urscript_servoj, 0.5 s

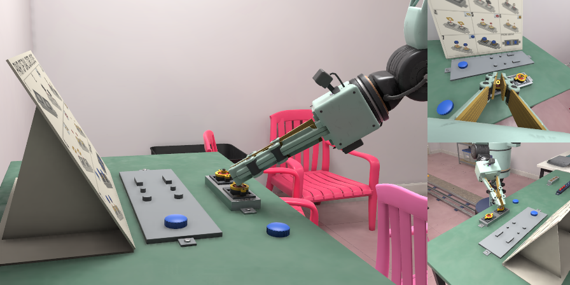R joints -35 56 112 145 47 9, 731 655 62, 36 75 -55, 90 -43 -1, 11. Torso joints 147. Camera -75 957 293, 94 -28 -21, -29 -96 2
servoj([-0.6032, 0.9801, 1.9549, 2.5253, 0.8127, 0.1572])
rq_move(240)
set_torso([0.147])

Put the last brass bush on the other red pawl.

servoj([-0.6035, 0.9839, 1.9537, 2.5268, 0.8130, 0.1551])
rq_move(243)
